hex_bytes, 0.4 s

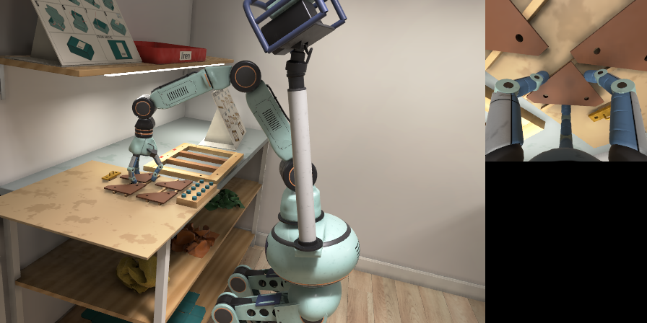R -298 508 1277, 0 100 -1, -100 0 -9, 65, tips 0 -39 147, 35 20 147, -37 22 147. Base. Camera 534, 4 31 95, 99 -12 0

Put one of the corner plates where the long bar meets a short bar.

7D376467C800800800A51800800800800800800800800800800800800
